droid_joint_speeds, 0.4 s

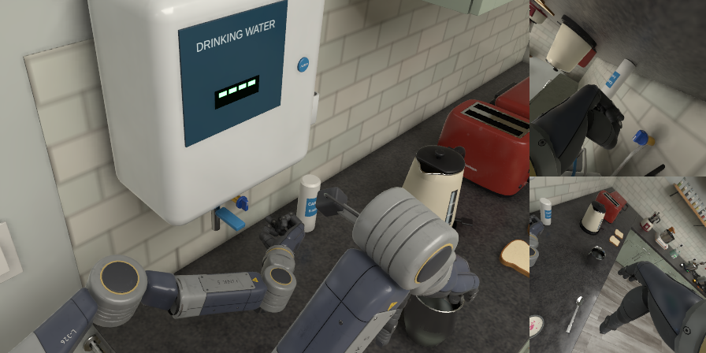R joints -32 109 29 53 -52 -113 -10, 575 -93 420, 0 0 -100, 100 0 0, 96, tips 15 -12 123, 21 106 124, 4 106 125, -13 107 122, -28 104 102. L joints 14 85 -112 36 13 -59 -1, 786 358 138, 27 96 7, -92 24 30, 0, tips 21 -44 80, 17 -48 125, 6 -44 74, -10 -40 66, -22 -38 60. Torso joints 577. Camera 142 -247 932, 57 56 -60, 72 -69 4

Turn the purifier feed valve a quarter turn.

[0.00, 0.01, 0.00, 0.00, 0.00, 0.00, 0.00, 0.00, 0.000, 0.000, 0.000, 0.000, 0.000, 0.000, 0.000, 0.000, 0.000, 0.000, 0.000, 0.000, 0.000, 0.000, 0.000, 0.19, 0.04, -0.09, 0.01, 0.02, 0.20, 0.04, 1.00, 0.000, 0.000, 0.000, 0.000, 0.000, 0.000, 0.000, 0.000, 0.000, 0.000, 0.000, 0.000, 0.000, 0.000, 0.000, -0.001]
